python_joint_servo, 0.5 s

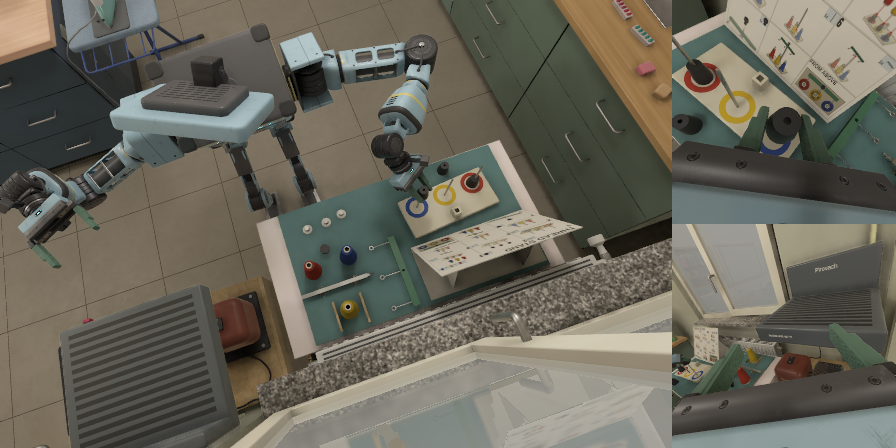R joints 41 65 53 121 -78 70 0, 418 -440 1218, 88 47 -7, 47 -88 -2, 110. L joints 135 81 -103 128 -133 81 84, 513 454 921, 60 38 -71, 54 -84 1, 38. Torso joints 334. Base. Camera 858 123 2037, -30 4 -95, 35 94 -7
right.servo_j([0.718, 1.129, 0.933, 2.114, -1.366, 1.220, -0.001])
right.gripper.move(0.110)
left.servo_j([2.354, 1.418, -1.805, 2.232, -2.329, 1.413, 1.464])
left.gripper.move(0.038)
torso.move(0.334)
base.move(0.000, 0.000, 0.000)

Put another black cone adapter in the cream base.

right.servo_j([0.717, 1.128, 0.933, 2.114, -1.367, 1.220, -0.001])
left.servo_j([2.316, 1.396, -1.970, 2.213, -2.467, 1.306, 1.587])
left.gripper.move(0.029)
